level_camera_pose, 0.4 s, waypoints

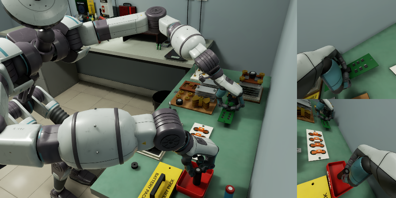R 131 604 498, 0 100 0, 96 0 29, 9, tips 22 38 153, 23 78 155, 9 56 79. L 347 645 878, 5 100 -2, -91 6 41, 3, tips 25 -41 133, 28 -72 135, 9 -56 79. Base. Camera 674, -3 54 84, 100 5 0
R533651375500600500596500529009t500500500i500500500m500500500 L587661469505600498409506541003t500500500i500500500m500500500 B500500500

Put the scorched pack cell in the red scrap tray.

R533651375500600500596500529012t500498500i500503500 L587661469505600498409505540000t501494498i501508496m500501501
